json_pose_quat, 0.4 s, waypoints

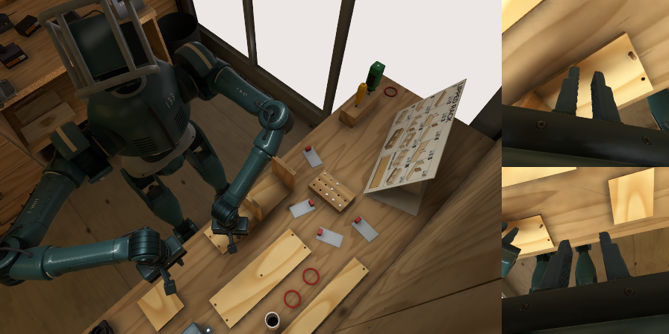R 433 -222 259, 0 0 -100, -1 -100 0, 34. L 424 -22 76, 1 0 -100, -73 -68 -1, 16. Base. Camera 766 -147 1147, -40 28 -87, 68 73 -8
{"right": {"position": [0.433, -0.222, 0.259], "rotation": [0.000, -1.000, 0.005, 0.000], "gripper": 0.034}, "left": {"position": [0.424, -0.022, 0.076], "rotation": [0.003, -0.918, 0.398, -0.006], "gripper": 0.016}, "base": [0.000, 0.000, 0.000]}

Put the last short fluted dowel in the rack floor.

{"right": {"position": [0.433, -0.222, 0.258]}, "left": {"position": [0.480, 0.103, 0.084], "rotation": [0.003, -0.983, 0.183, -0.007]}}
